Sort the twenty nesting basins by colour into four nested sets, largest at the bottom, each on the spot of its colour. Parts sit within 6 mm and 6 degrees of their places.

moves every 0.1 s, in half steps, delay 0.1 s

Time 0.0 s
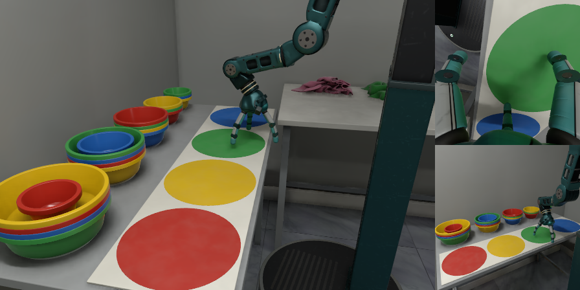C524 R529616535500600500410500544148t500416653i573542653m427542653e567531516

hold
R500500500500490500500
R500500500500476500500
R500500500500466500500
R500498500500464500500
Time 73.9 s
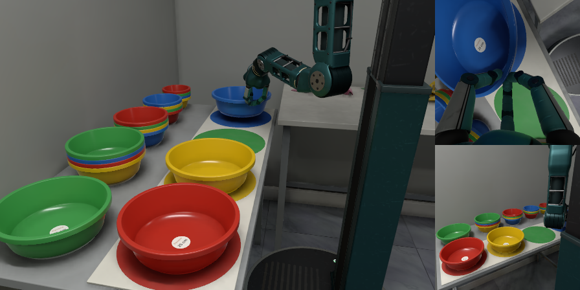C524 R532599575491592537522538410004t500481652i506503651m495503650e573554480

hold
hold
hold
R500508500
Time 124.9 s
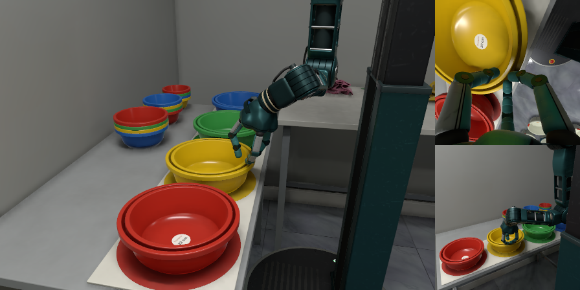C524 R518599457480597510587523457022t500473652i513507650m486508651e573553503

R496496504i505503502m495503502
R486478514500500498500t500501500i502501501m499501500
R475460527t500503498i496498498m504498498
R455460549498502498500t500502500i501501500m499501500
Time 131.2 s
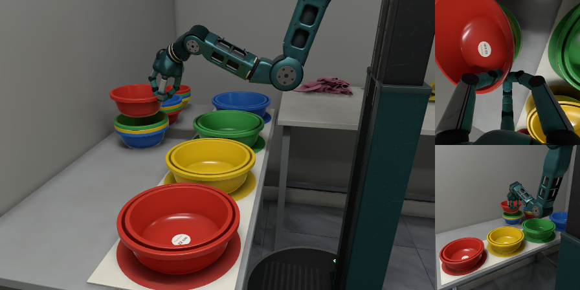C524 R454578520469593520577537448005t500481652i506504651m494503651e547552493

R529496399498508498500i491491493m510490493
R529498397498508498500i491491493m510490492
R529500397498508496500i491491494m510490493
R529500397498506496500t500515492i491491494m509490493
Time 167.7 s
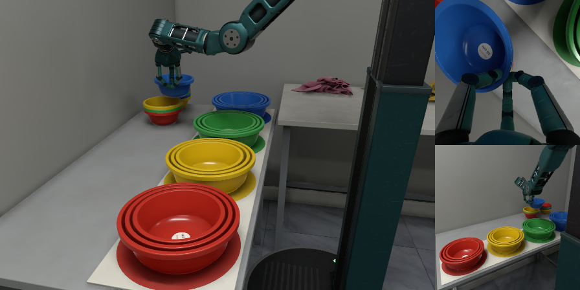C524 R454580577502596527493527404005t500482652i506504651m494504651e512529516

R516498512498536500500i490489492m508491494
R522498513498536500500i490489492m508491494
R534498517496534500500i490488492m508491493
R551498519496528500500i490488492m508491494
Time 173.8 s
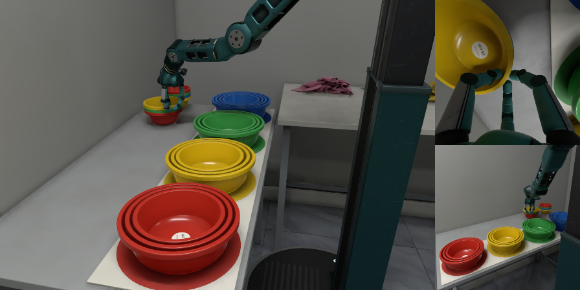C524 R453603578495600507551509415014t500480653i510506653m489507653e518531523

Rt500504498i495497497m503498498
Rt500510496i491494493m509495494
Rt500514494i486492489m514492491
R500498500502500500500t500515493i485491489m513492491
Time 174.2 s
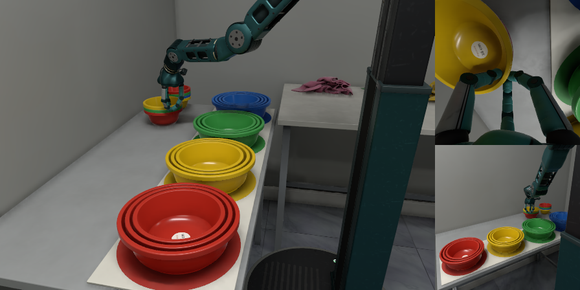C524 R453603578495600507551509415007t500480652i506504652m492504651e518531523

R500486498512500508500i486492490m512493492
R502472498522500513500i487492491m511493493
R504464496522500513500i487492491m512493492
R502458496518500511500
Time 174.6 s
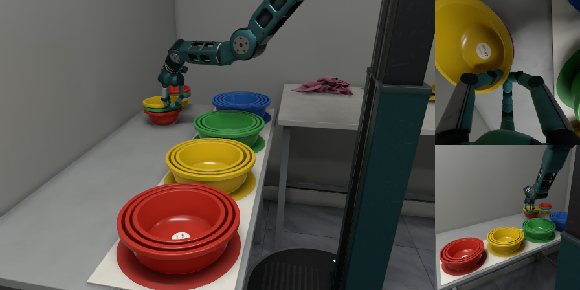C524 R453599578489598518550521416006t500481652i506503651m494504650e525538517

R500450498512500508500
R500446502504500502500
R500454502i488492492
R500468500
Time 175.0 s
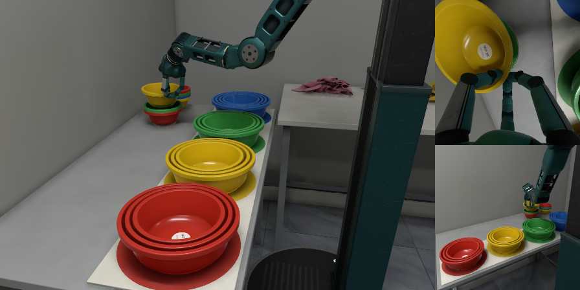C524 R453587578485596525549529418006t500481652i506503651m494504650e527540515

R500484500i488492492
Rt500515493i488492492
Ri489492492
Ri489492492
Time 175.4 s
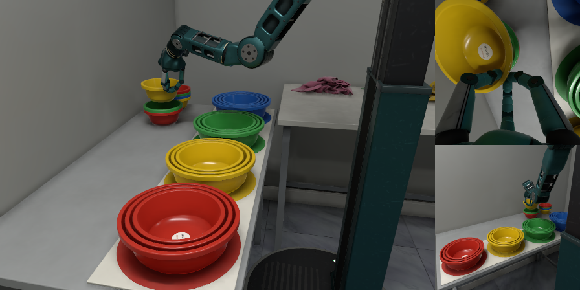C524 R453585578485596525549529418005t500481652i506503651m494504650e527540515

R502498496i489491492
R509492480i489491492
R519488457i489491493
R528490431498498498500i489491493
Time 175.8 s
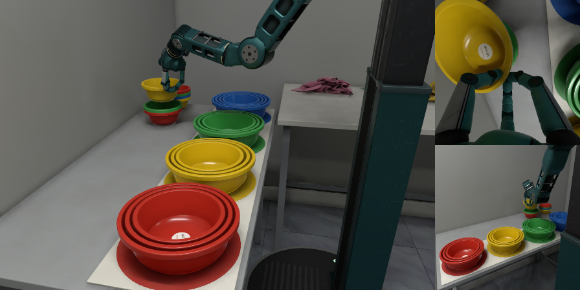C524 R454584575485596525549529418006t500481652i506503651m494504650e529543512

R536492413i489491493
R537494407498498498500i489491492
R539496405498498498500i489491492
R539498405496498498500i489491492
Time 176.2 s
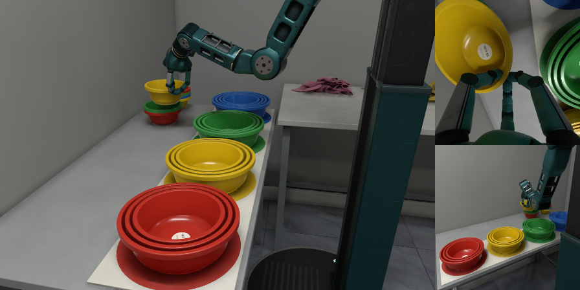C524 R462582556485596523551527418006t500481652i506503651m494504650e539549502

R539500405i490491493
R539500403496498498500i490491493
R541500403496498496500i490491493
R541500403i490491493
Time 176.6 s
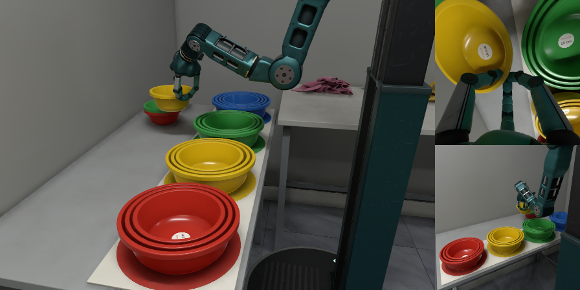C524 R471581535486597521552525419006t500481652i506503651m494504650e550553494

R539500403498498498500i490491493
R539500405496498498500i490491493
R539500403496498496500t500516492i490491493
R539500403496498496500i491491493
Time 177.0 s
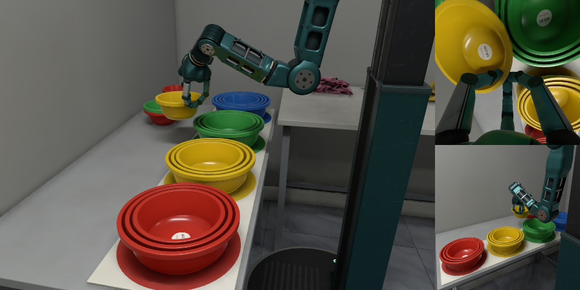C524 R480581513487597519554523419006t500481652i506503651m494504650e559554490

R541502405496496498500i491491493
R541502405496496498500i491491493
R541500403496496496500i491491493
R541500405496494496500i491491493
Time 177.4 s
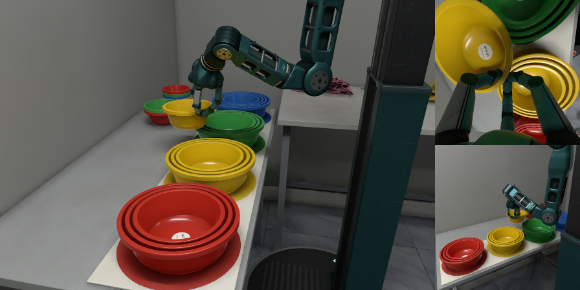C524 R489581492488598517556521420006t500481652i506503651m494504650e563554489

R543500405496490496500i491491494m512493492
R547500407498486496500i491491494
R549502409498480498500i492491494m512492492
R552510417496474498500i491490494m512492492
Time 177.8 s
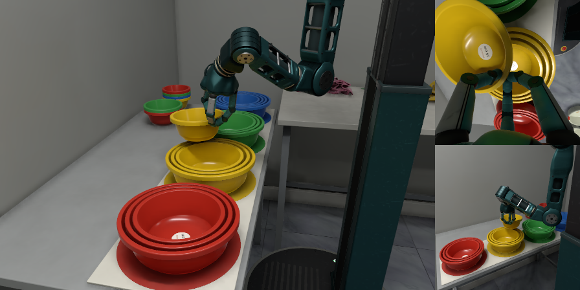C524 R499581472488598515564519425006t500481652i506504651m494504650e564554488

R550522429496470496500i492490494m512492492
R537544455498474496500i492490494m512492492
R519562479498482498500i492490494m512492492
R508560494t499516492i492490494m512492492
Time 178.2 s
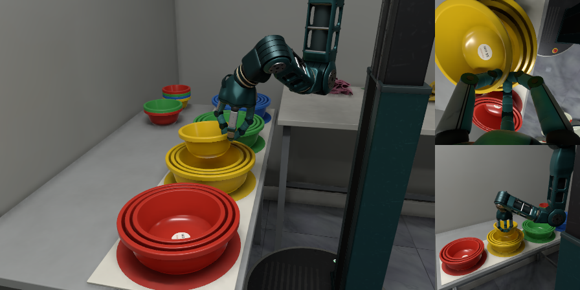C524 R508588459487599511577517439006t500481652i506504652m494504650e568554492

R502548498498496500500t500512494i494493496m509494494
R500534500t500504498i498497498m503498498
R500522500t500499500i501500500m499500500
R500512500t500499500i501501500m499501500
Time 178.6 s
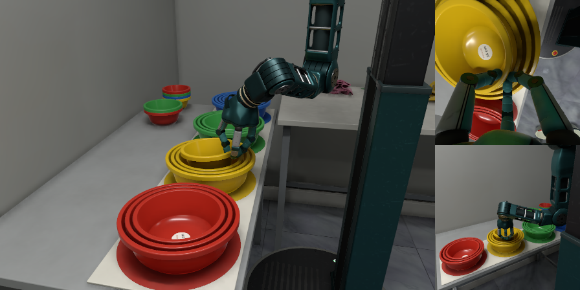C524 R509598458487599510579517441007t500480653i507504652m493504650e570554494

Rt500499500i502501500m498501500
Rt500499500i502501500m498501500
Rt500495499i507504500m493504500
Ri511506500m491505501
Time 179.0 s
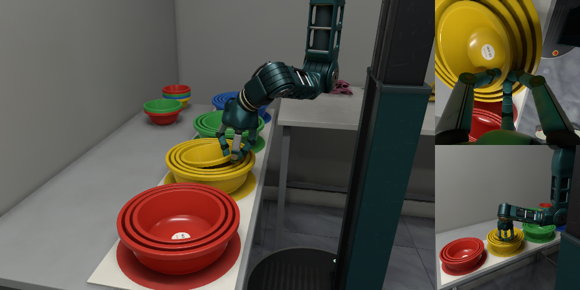C524 R509599458487599510579517441012t500477653i509505652m491505650e570554494

Rt500498500m492505502
Rt500502500i506503501
R500498502500502500500i503502501m496502501
R492492516500514500500t500502500
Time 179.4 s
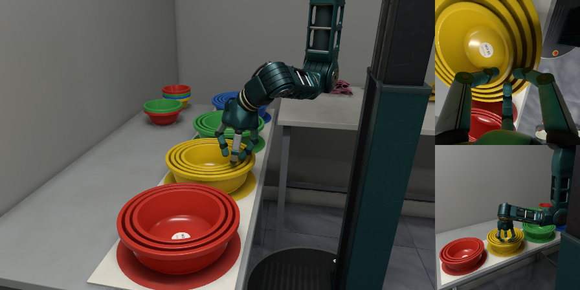C524 R509599458487599510579517441028t500475652i519511652m482510652e570554494

R485486532500528500500
R481488541500534498500
R479492543500536498500
R477494545500536500500
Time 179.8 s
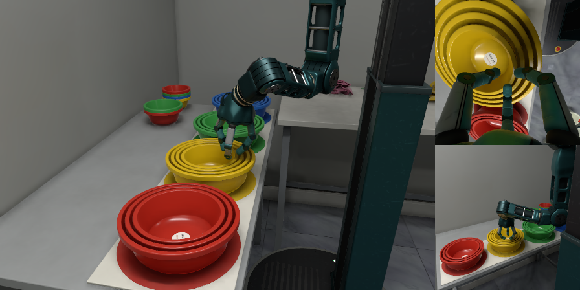C524 R506597466490599512565515426029t500476652i519511652m480511652e568554492

R477496549500536500500
R477496549500536500500
R477496551500536500500
R476498557500534500500
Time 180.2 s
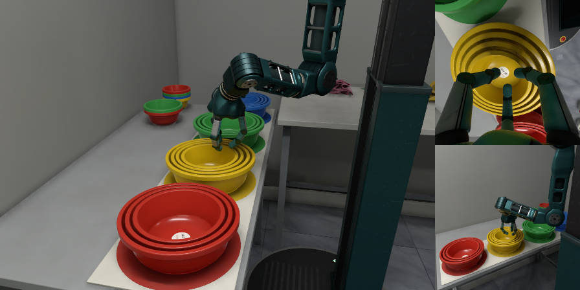C524 R501596476494599513542515410029t500476652i520511652m480511652e565554489

R472498563500534500500
R466498575500532500500
R460496585500526500500
R459498593500514500500
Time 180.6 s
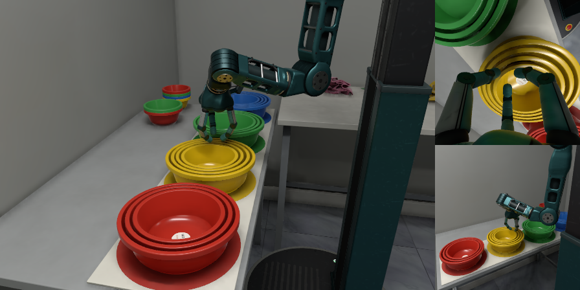C524 R494595492498599513519513403029t500476652i520511652m480511652e559554488

R459498595
R459500595500494500500
R457500595500486500500
R457500595500482502500
